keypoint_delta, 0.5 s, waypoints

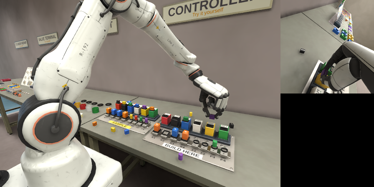R 332 292 607, 2 100 0, 84 -1 -55, 5, tips 21 47 176, 23 84 178, 9 63 92, -14 58 82, -31 59 74. Base. Camera 1150, -1 28 96, 100 4 0

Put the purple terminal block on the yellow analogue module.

R478505464503501494494501498t503525491i503477492m500501498r499503498l500500499 B500500500
